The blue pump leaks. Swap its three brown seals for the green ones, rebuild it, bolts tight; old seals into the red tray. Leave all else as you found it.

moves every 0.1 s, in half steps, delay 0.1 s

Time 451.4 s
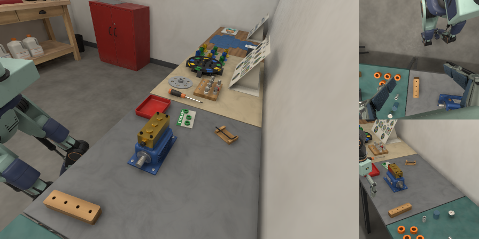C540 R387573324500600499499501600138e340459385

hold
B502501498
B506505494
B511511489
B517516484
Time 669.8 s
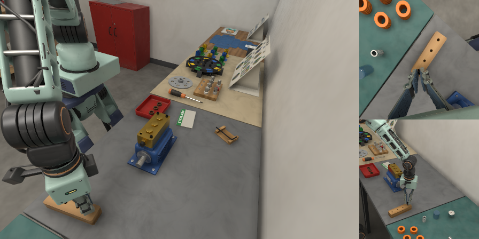C540 R450619302500600500448500586008e427492365

R500440500
R502436504e498470528
R511438517
R521444537
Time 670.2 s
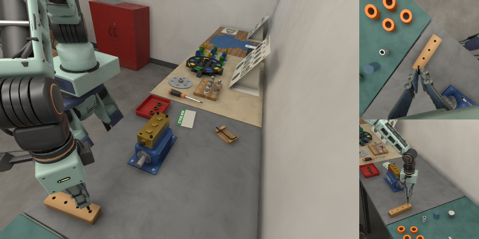C540 R450608302500600500448500586008e426487370

R535448562
R548446585
R557444596
R557446596
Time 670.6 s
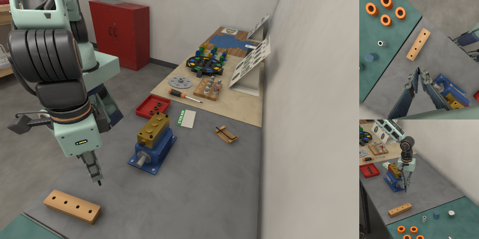C540 R458595315501600500448501586008e426477382

R557448596
R555452598
R555464596
R553480590
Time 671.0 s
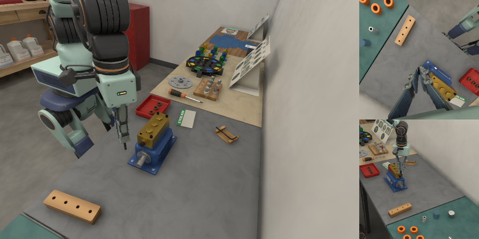C540 R469585334501600499448501586008e426468398

R537502566
R523516540
R511514515
R504506504
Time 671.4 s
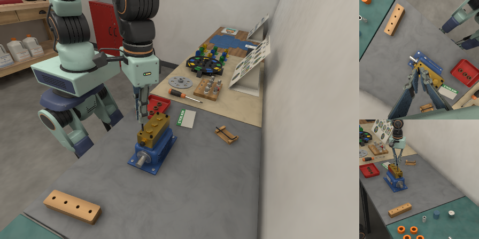C540 R479583351500600500448500586008e426466405

hold
hold
hold
R488508501
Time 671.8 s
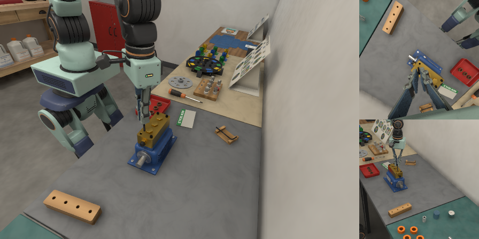C540 R480583352501600500448500586008e426466404

R478514504
R482514503
R494512500
R500510500
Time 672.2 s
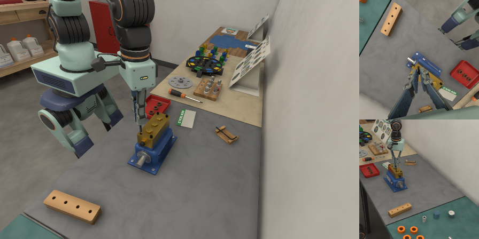C540 R476586352501600500448500586008e426466405

R500508500
hold
hold
hold
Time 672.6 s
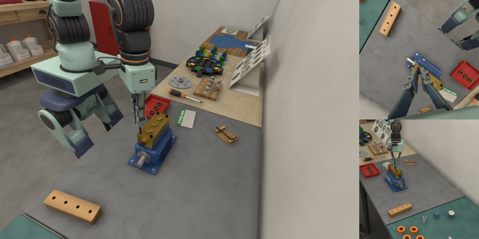C540 R476587352501600500448500586008e426466404

R502514498
R502528496
R502528496
R502520498
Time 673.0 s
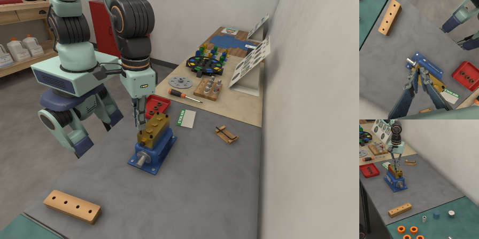C540 R477591352500600500448500586008e427467402

hold
R500504500
hold
hold
R500500500500500502512
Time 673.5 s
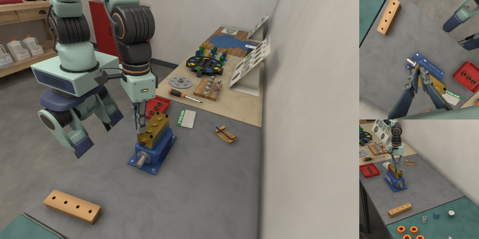C540 R477593352501600500448500586008e429468401

hold
hold
hold
R500502500
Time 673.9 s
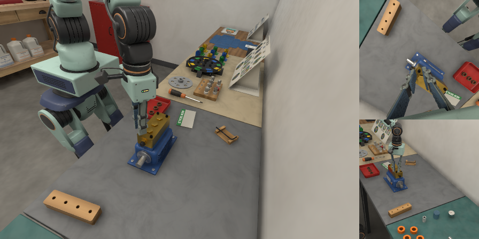C540 R477593351500600500448499586020e429468401

R500514500
R498526500500496500500
R496520502500484498500
R492506507500478498493
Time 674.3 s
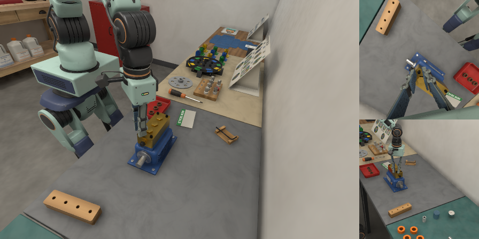C540 R477596351500600500447499585020e430469400

R481502509500510500500
R474502506500542500500
R485500489500510502500
R504500474502468504500
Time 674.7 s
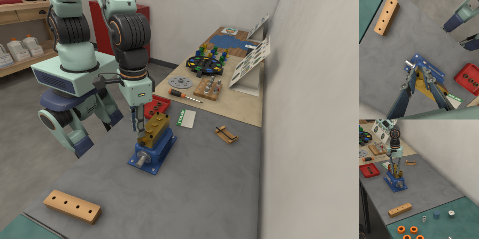C540 R475597352502600499453501588022e428468401

R529500480502492502500
R538500497500532500500
R529500518498508498500
R514500529498468496500
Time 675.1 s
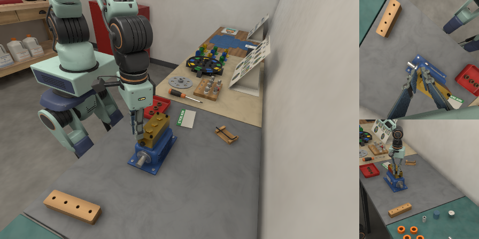C540 R475597349498600501452498588016e431470398

R490500525500494496500
R462500505500536498500
R473500486502508502500
R498502476504468504500
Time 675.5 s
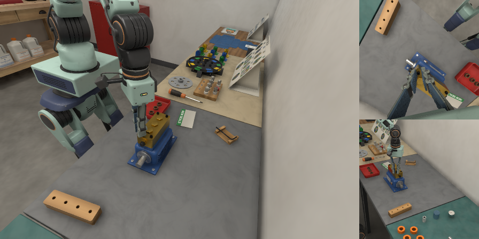C540 R476597352502600498453502588015e429468401

R527500482504494502500
R536500497500534500500
R527500516498508498500
R512500527498468496500
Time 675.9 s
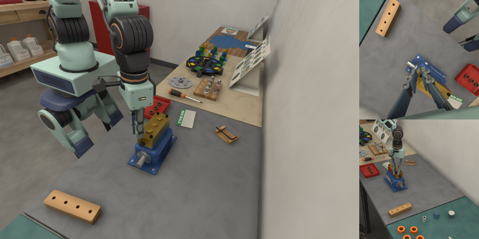C540 R475597350499600501453499588016e431470398

R484500523500494498500
R460500507500534498500
R471500486502508502500
R494502472504468504500
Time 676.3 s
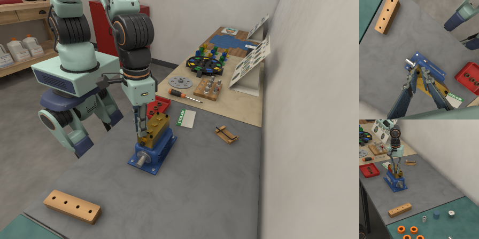C540 R476597352502600498452502588016e429468401

R520500478502496502500
R536500495500534502500
R527500516498508498500
R512502529498470496500
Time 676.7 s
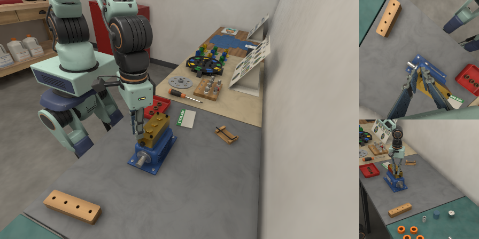C540 R475597350498600501452498588015e431470398

R475502520498496498500
R461500509500534500500
R473502490504508502500
R498502476504468502500
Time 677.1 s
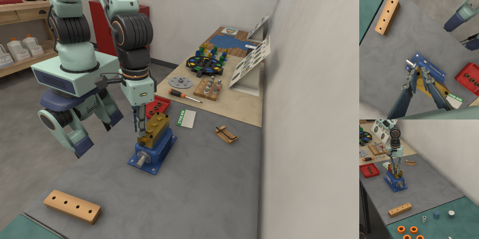C540 R475597352501600498452502588016e429468401

R527500480502494502500
R538500493500534502500
R529500516498508498500
R514502529498470496500
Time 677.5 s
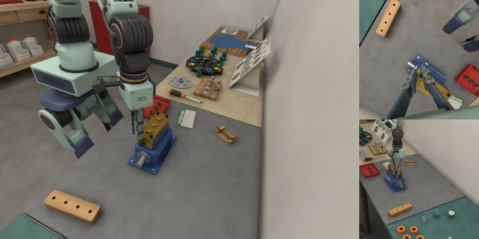C540 R475597349499600501449498586016e431470398

R478502522498496498500
R459500509500534498500
R473502488502508502500
R498502474504468504500
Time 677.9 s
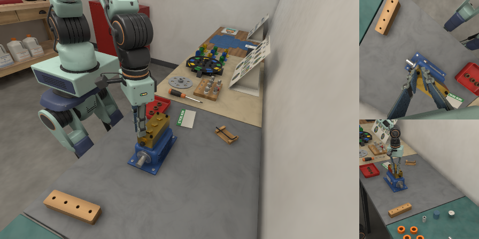C540 R476597352502600498453503588016e428468401

R525502480504494504500
R539502491502540502500
R540500495498540498500
hold
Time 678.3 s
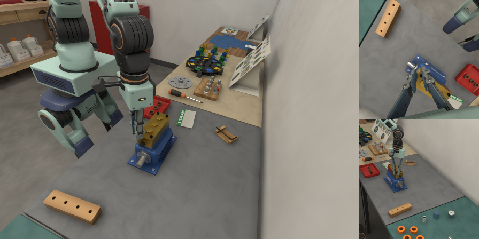C540 R475597349498600502454497589016e432471397

hold
hold
R506502502496472494500
R493502521496450494500
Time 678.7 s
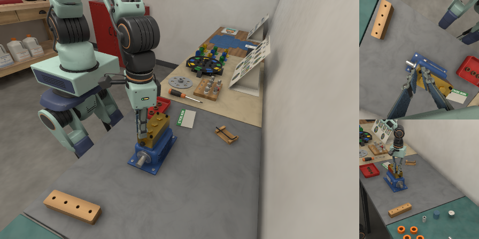C540 R478597351498600503460497591016e433471398

R475502520496492496500
R463502509498534498500
R473502488502508502500
R496502474504468504500
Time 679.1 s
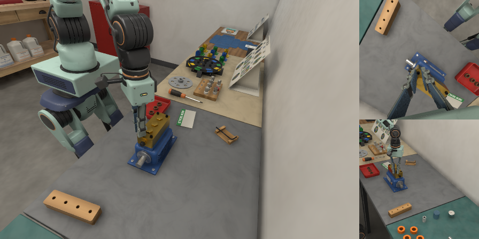C540 R476597352501600498449502586016e429468401

R525500480502494502500
R538500495500536502500
R529500516498510498500
R514502531498468494500
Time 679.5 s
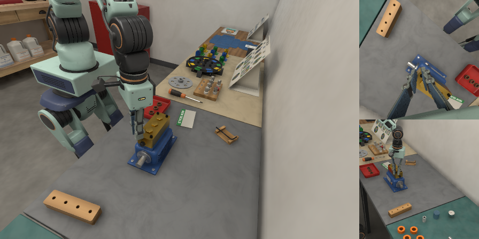C540 R475597349498600501453498588016e431471398

R488502527500494496500
R463500509502536500500
R473502488504510502500
R494502472502468504500
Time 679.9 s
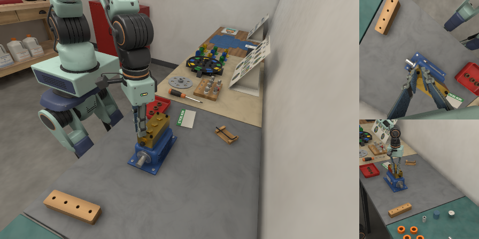C540 R476597352502600499452502588016e429468401

R520500478502494502500
R536500493500536502500
R527502514498508498500
R506504526498468496500
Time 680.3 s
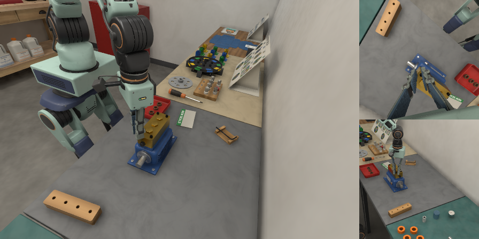C540 R476597350499600502452498588016e431470398

R478502522498496498500
R461502511498536500500
R473502488502508502500
R496502474504470504500e512514477
